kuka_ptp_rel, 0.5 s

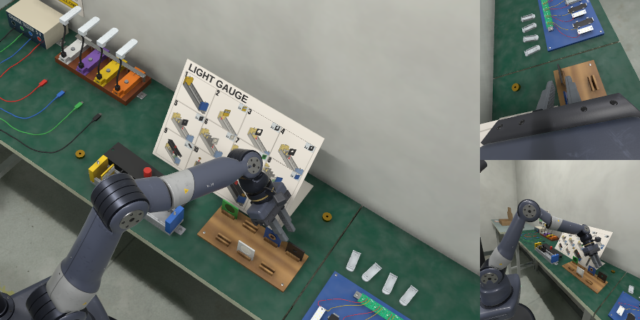R joints -2 35 67 -42 67 82, 624 -121 93, 26 -61 -75, -92 -39 0, 24. Torso joints 309. Base. Camera -32 -671 1536, 38 45 -81, 84 -54 9

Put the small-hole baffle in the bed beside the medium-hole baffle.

PTP_REL {A1 0.18, A2 0.42, A3 -0.22, A4 -0.21, A5 0.14, A6 0.75}
